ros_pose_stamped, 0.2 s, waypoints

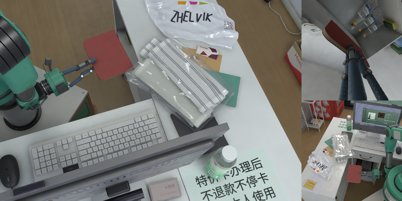R 227 -372 782, 86 -51 1, 1 0 -100, 19. Camera -318 -881 1969, 38 17 -91, 45 -89 2
pose: {position: {x: 0.2275, y: -0.3716, z: 0.7817}, orientation: {x: -0.349, y: 0.613, z: -0.615, w: 0.353}}
gripper: {position: 0.0195}

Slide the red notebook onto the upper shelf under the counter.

pose: {position: {x: 0.2287, y: -0.3875, z: 0.7306}, orientation: {x: -0.340, y: 0.620, z: -0.620, w: 0.341}}
gripper: {position: 0.0003}
